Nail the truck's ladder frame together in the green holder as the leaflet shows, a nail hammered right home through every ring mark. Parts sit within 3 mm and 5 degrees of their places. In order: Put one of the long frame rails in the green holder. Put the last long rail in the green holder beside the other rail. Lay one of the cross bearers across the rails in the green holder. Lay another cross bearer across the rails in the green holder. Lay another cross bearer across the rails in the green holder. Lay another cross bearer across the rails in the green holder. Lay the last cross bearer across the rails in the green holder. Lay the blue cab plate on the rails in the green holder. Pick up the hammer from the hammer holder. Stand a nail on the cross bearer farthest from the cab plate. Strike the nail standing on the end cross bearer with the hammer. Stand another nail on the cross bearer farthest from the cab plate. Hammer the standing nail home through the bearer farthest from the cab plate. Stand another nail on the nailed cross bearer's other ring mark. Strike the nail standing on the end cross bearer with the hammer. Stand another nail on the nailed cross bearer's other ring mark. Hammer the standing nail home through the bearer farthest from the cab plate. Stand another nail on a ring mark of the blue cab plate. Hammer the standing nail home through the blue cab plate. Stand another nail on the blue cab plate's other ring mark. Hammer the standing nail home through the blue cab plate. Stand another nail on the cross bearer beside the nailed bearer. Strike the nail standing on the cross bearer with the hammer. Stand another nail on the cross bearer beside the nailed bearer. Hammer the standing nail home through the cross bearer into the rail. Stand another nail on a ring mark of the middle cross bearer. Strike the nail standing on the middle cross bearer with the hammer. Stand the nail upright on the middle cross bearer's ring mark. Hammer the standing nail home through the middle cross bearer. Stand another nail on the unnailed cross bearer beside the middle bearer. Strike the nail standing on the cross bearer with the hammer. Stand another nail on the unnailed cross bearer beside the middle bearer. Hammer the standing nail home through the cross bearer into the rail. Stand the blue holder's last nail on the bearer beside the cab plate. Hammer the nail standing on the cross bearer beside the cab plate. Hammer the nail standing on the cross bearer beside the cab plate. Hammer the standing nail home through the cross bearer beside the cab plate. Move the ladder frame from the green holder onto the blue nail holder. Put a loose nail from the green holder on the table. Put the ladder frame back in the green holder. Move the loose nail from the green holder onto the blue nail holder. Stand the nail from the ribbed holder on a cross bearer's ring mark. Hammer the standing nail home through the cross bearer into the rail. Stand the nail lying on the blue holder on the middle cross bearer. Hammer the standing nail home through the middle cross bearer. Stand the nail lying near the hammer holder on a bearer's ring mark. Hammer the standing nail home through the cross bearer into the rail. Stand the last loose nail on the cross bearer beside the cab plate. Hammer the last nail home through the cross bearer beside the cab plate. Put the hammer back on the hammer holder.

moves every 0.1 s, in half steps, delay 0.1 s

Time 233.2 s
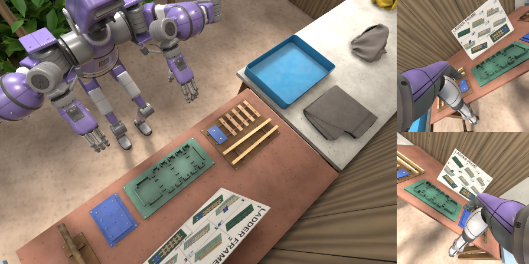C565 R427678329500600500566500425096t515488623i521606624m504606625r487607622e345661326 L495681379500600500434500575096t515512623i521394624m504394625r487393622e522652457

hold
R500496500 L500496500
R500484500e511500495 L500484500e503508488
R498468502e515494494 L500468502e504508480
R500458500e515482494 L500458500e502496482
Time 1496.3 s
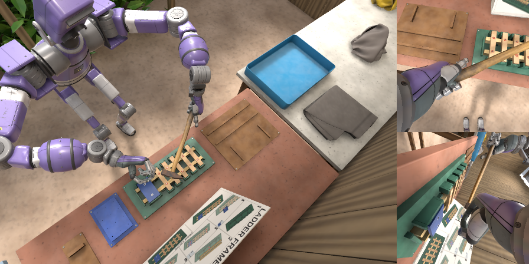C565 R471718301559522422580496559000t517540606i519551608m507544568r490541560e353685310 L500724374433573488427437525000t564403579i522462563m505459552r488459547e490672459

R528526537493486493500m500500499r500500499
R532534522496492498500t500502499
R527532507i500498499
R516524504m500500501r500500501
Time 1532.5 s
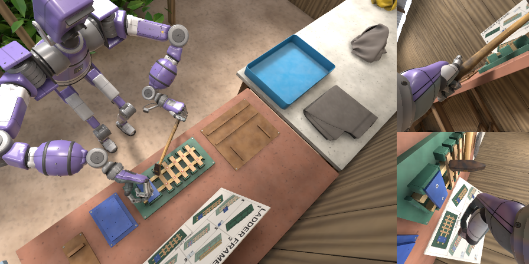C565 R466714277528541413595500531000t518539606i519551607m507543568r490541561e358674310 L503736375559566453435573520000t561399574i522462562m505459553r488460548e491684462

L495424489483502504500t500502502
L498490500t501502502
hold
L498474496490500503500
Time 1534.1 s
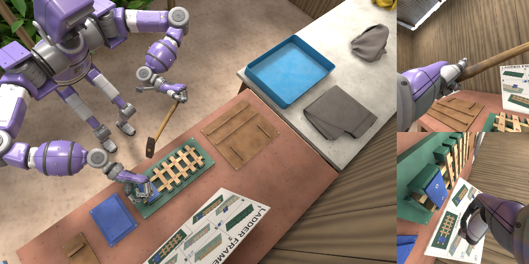C565 R466714277528541413595500531000t518539606i519551607m507543568r490541561e358674310 L501691367552545427425565488000t563402578i522463561m505459552r488459548e491675465

L520824553608500470500e501588454
L513794550600502469500e493590431
L499554512519502494500e499516490
L490328479449498521500e505442549
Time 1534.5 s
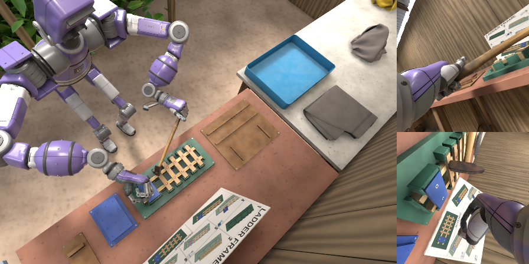C565 R467714277528541413595500531000t518539606i519551607m507543568r490541561e358673310 L503745376561568460438573528000t556393567i523460563m506461555r489465553e491688458

L489198455410498528500e502404553
L483204452407500526500e497418524
L492444495483500504500e499482506
L511690531564500481500e503548488
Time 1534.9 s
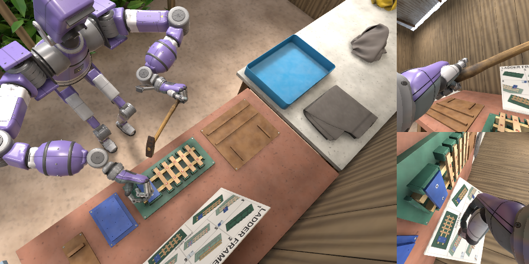C565 R466714277528541413595500531000t518539606i519551607m507543568r490541561e358673310 L501692367551545427425565488000t563402579i522463561m505459552r488459548e491674465

L520826553610500468500e501592454
L515794550600502469500e493592431
L499550512517502496500e497516488
L490348485456498517500e505444545
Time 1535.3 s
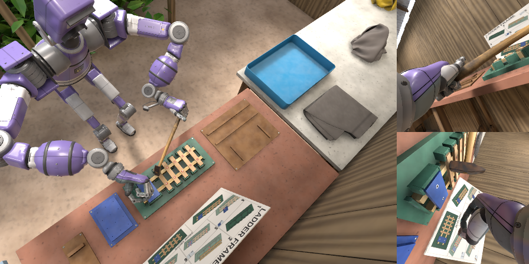C565 R467714277528541413595500531000t518539606i519551607m507543568r490541561e358673310 L503745376561568459438573528000t555393568i523461563m506461555r489465553e491688458

L494338481460500514500
L495418489
L498490500500500500500
L500496498
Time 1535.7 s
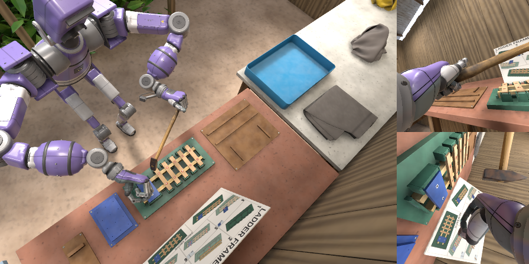C565 R467714277528541413595500531000t518539606i519551607m507543568r490541561e358673310 L502721373556562445432572512000t564403579i522463562m505459552r488459548e491681463

R498500496 L500496496
R488498481 L493496473
R478500459 L486498448e498504445
R471500438 L482500428e492504423
